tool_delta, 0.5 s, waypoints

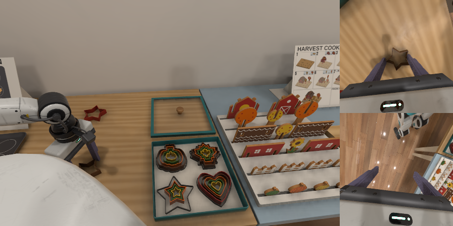R 431 203 -147, 0 100 0, -27 0 96, 128. L -276 505 313, -1 100 0, -30 0 -96, 77. Base. Head 40 40. Camera 526, 0 64 77, 100 0 0

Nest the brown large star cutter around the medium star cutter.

R500500500 L500500488500500500489 B500500500 E500500
